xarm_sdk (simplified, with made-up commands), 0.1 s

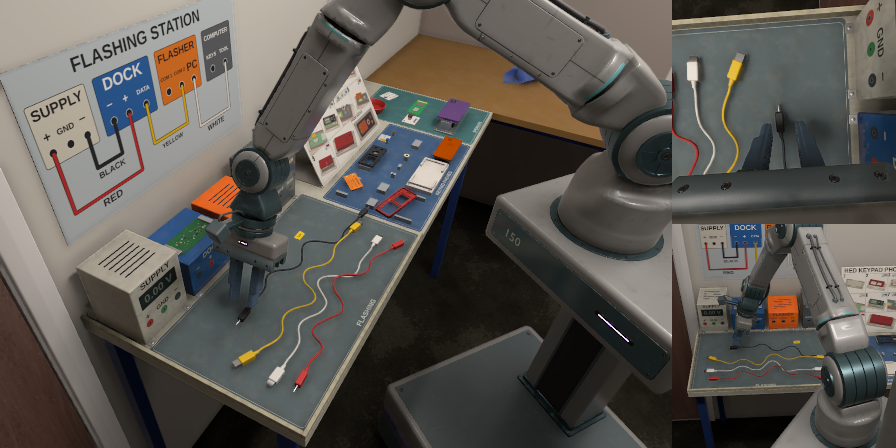R 583 -220 40, 26 21 -94, 62 -78 -1, 26. Base. Camera 716 328 666, -37 -67 -64, -90 44 5
arm.set_servo_cartesian([582.5, -220.4, 40.3, -179.5, -19.4, 38.4])
arm.set_gripper_position(200)
base.move(0.0, 0.0, 0.0)

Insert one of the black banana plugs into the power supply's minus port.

arm.set_servo_cartesian([582.1, -219.1, 38.2, -179.5, -19.4, 38.9])
